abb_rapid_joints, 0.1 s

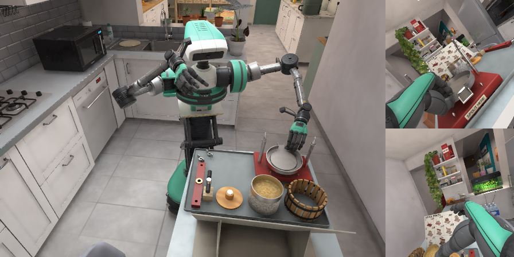R joints 96 50 -45 122 -131 77 -72, 513 -94 433, 59 68 -44, 81 -49 32, 96, tips 15 -12 123, 21 106 124, 4 106 125, -13 107 122, -28 104 102. L joints -4 107 -10 105 14 23 80, 534 339 88, 42 -32 -85, -69 50 -53, 0, tips 14 -40 123, 20 -54 125, 4 -55 125, -12 -67 121, -28 -74 109. Torso joints 253. Base. Camera 1311 -237 826, -80 11 -59, 14 99 0
T_ROB_R: MoveAbsJ [96.1,50.1,-45.4,122.0,-131.2,76.7,-72.5], vmax, fine, tool0;
T_ROB_R: g_MoveTo 96.0;
T_ROB_R: Set_thumb [14.9,-12.0,123.1];
T_ROB_R: Set_index [21.1,105.6,124.2];
T_ROB_R: Set_middle [3.9,106.3,125.3];
T_ROB_R: Set_ring [-12.6,106.7,121.6];
T_ROB_R: Set_little [-28.1,104.4,102.2];
T_ROB_L: MoveAbsJ [-3.5,107.4,-9.8,104.7,13.5,22.7,79.9], vmax, fine, tool0;
T_ROB_L: g_MoveTo 0.0;
T_ROB_L: Set_thumb [13.6,-40.3,123.1];
T_ROB_L: Set_index [19.6,-53.7,125.1];
T_ROB_L: Set_middle [3.8,-54.5,125.3];
T_ROB_L: Set_ring [-11.6,-67.1,121.5];
T_ROB_L: Set_little [-27.9,-73.7,109.3];
Set_torso [252.7];
Set_base [0.0,0.0,0.0];

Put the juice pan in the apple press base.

T_ROB_R: MoveAbsJ [96.1,50.2,-45.4,122.1,-131.1,76.7,-72.4], vmax, fine, tool0;
T_ROB_L: MoveAbsJ [-0.9,103.8,-12.1,104.8,13.4,22.9,77.6], vmax, fine, tool0;
T_ROB_L: Set_thumb [16.6,-56.7,116.1];
T_ROB_L: Set_index [19.6,-41.7,120.0];
T_ROB_L: Set_middle [4.8,-48.0,121.6];
T_ROB_L: Set_ring [-11.4,-67.9,121.6];
T_ROB_L: Set_little [-27.9,-73.8,109.3];
